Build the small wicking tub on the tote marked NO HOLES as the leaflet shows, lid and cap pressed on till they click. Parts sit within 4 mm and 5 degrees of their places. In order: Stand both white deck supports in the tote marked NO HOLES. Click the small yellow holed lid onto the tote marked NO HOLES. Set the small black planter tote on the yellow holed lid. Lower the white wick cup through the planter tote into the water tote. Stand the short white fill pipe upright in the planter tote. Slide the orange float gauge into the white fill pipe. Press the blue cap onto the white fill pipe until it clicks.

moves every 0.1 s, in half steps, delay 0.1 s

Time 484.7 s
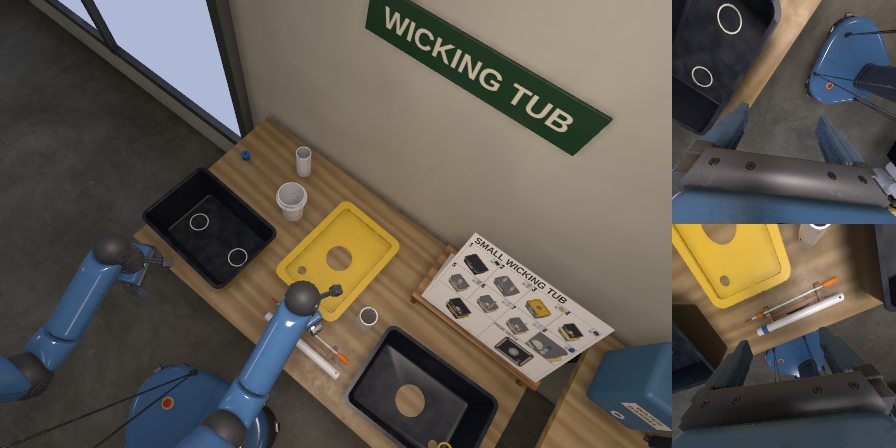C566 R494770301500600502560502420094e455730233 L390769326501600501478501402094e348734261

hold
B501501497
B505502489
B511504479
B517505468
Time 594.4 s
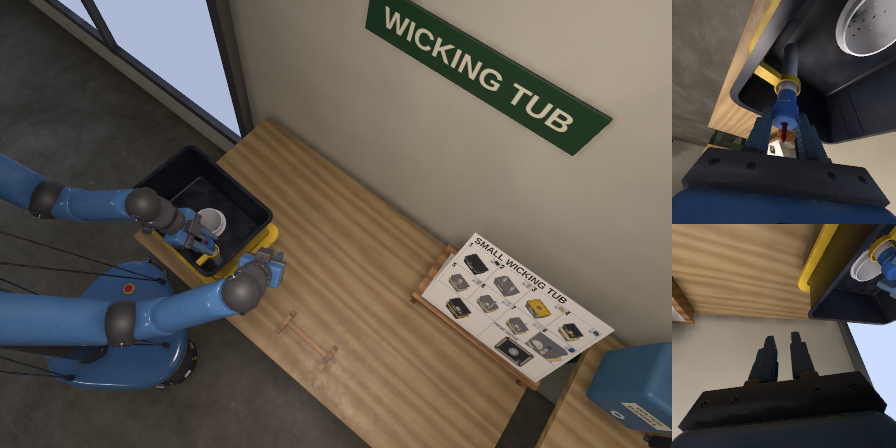C566 R474734332516579560404500526022e396727288 L428761347548587490520500598033e328738367

hold
L501534502
L501532502
L499520503
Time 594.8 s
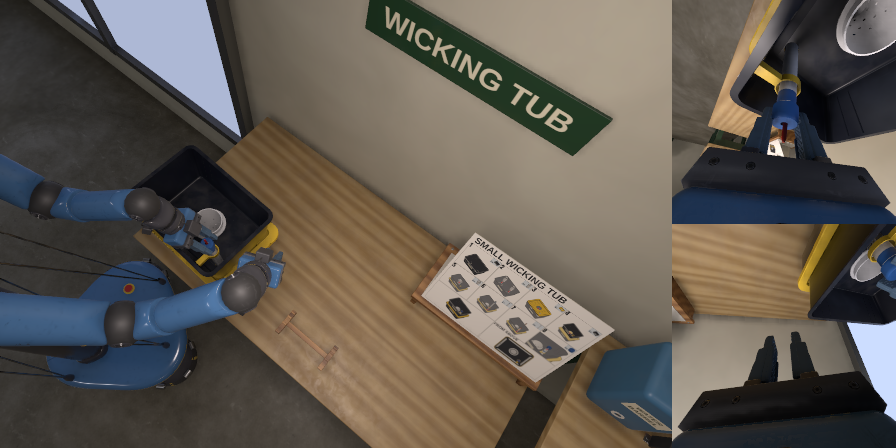C566 R475734332516579560404500526022e396727288 L428761347548587490520500598033e328738367

L498508501
L500498500
L500492500
L498490501
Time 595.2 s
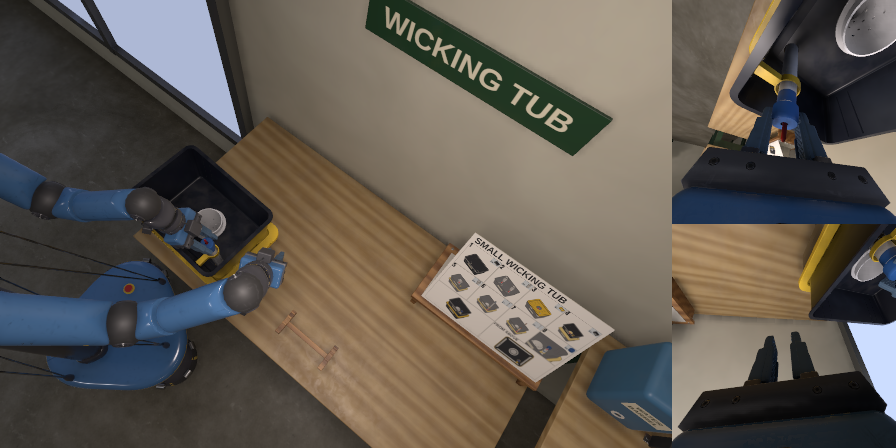C566 R476734332516579560404500526022e396727288 L429760347546588490520500598033e328738367

hold
hold
hold
L500502500
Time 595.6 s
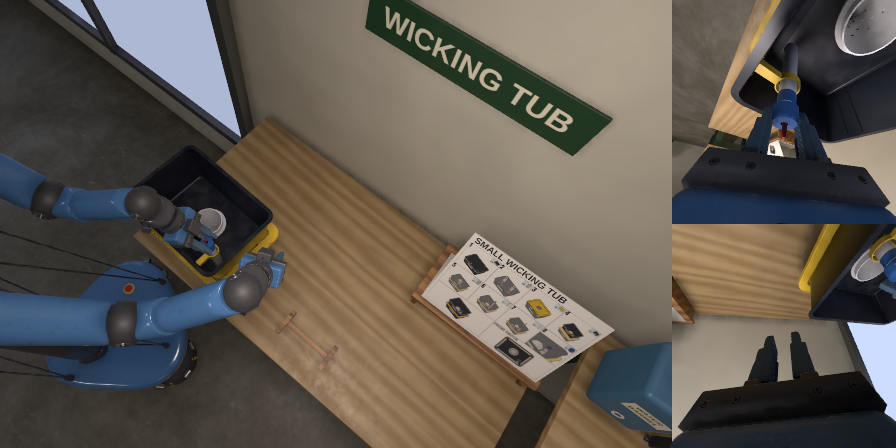C566 R475734332516579560404500526022e396727288 L428760347547588490520500598033e328738367

L500506500499500503521
L500506500
hold
hold
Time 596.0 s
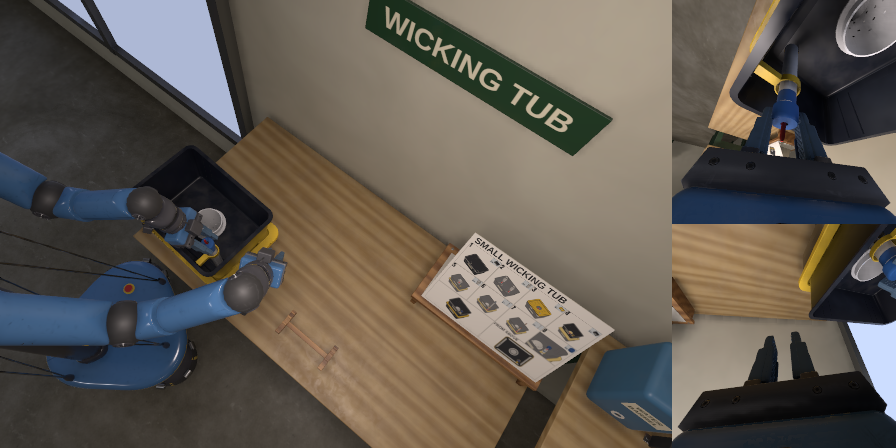C566 R475734332516579560404500526022e396727288 L429761347546588490520501598041e328738367

hold
hold
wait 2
L498482501
L498462501
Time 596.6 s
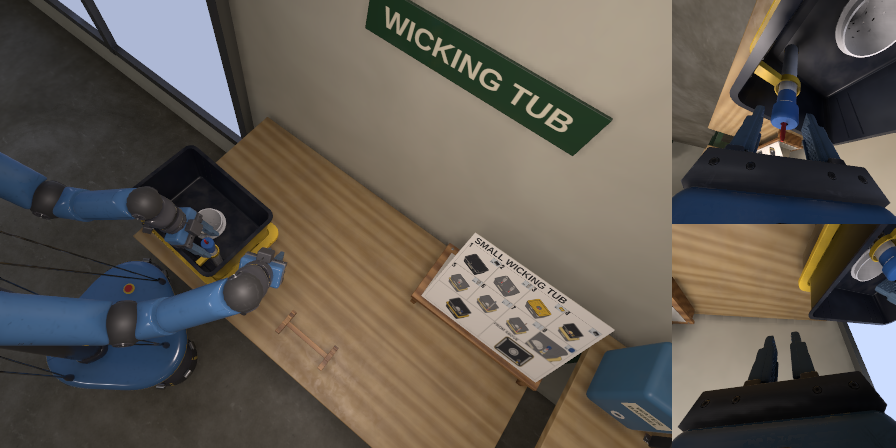C566 R475734332516579560404500526022e396727288 L428760347546588490520501598054e329738367

L497442499
L494430501500500500526
L477424503502502499500
L458428508501502497500
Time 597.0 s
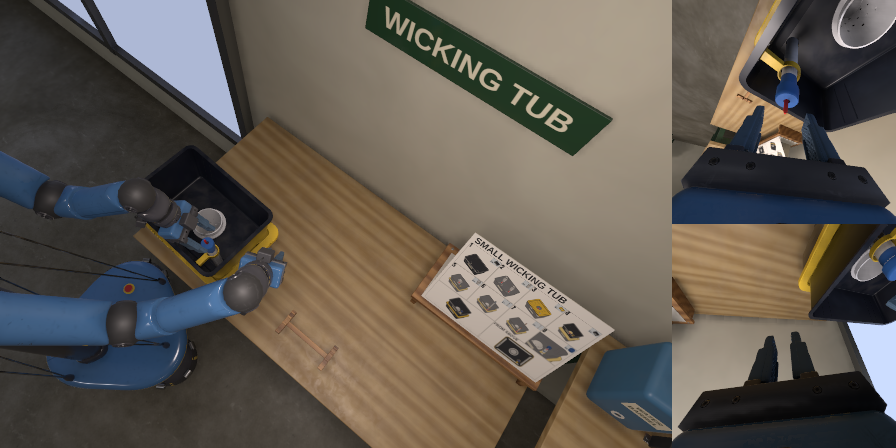C566 R475734332516579560404500526022e396727288 L426745347547588490521500598054e332736367

L449442509499498494500
L450460511499498492500
L458476510497500493500
L472486506
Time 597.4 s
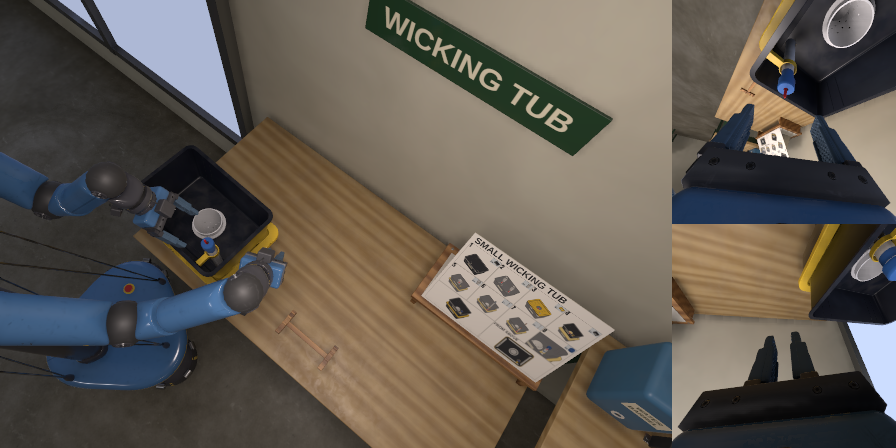C566 R475734332516579560403500526022e396727288 L417735349551585490520500598080e327739368

L486494502
L496500500500500500500
hold
hold
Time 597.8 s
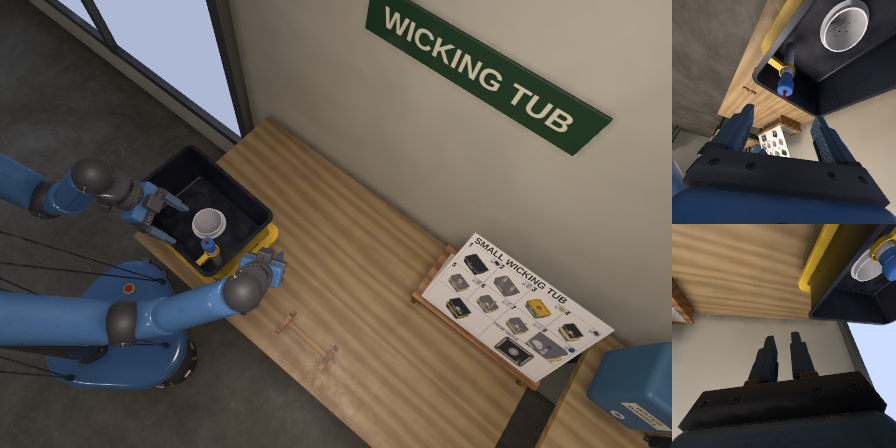C566 R475734332516579560404500526022e396727288 L414734350552585489520501598080e326739368

hold
hold
hold
hold
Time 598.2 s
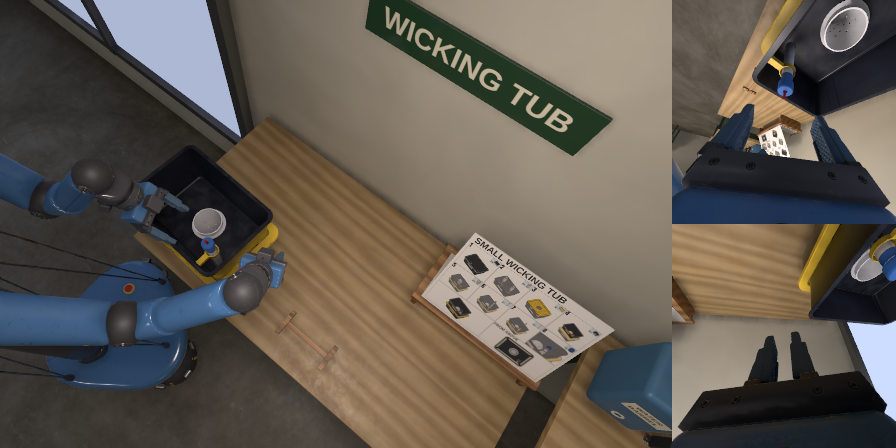C566 R475734332516579560404500526022e396727288 L414734350552585489520501598080e326739368

hold
hold
hold
hold
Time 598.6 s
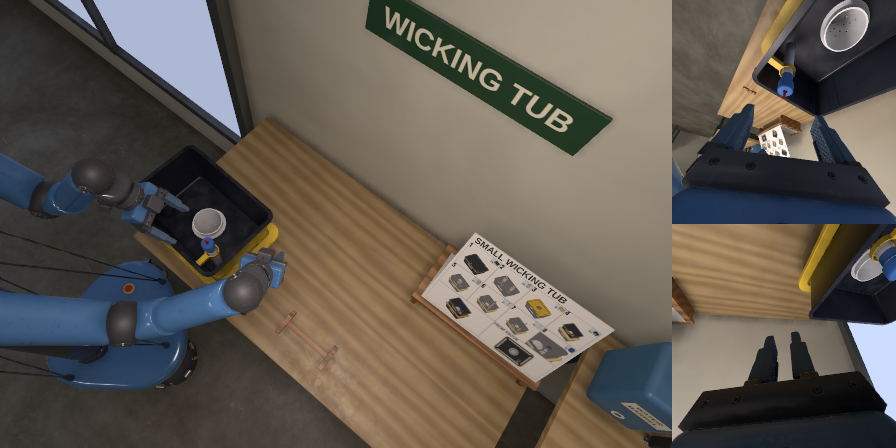C566 R475734332516579560404500526022e396727288 L414734350552585489520501598080e326739368

hold
hold
hold
hold
